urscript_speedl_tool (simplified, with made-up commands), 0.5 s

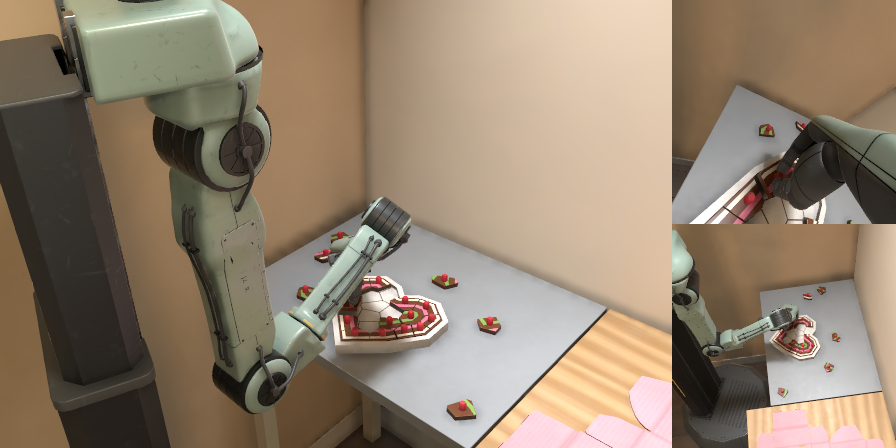R -3 857 1145, 0 100 1, -40 -1 92, 1, tips 20 41 148, 22 68 150, 8 54 76, -13 52 68. Camera 1719, -2 52 86, 100 4 0

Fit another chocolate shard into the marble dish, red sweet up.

speedl(in_tool([0.001, 0.003, 0.030, 0.00, 0.00, -0.01]), a=5)
rq_move(255)
set_thumb([0.000, -0.008, 0.002])
set_index([-0.002, 0.010, 0.003])
set_middle([0.000, 0.000, 0.000])
set_ring([0.000, 0.000, 0.000])
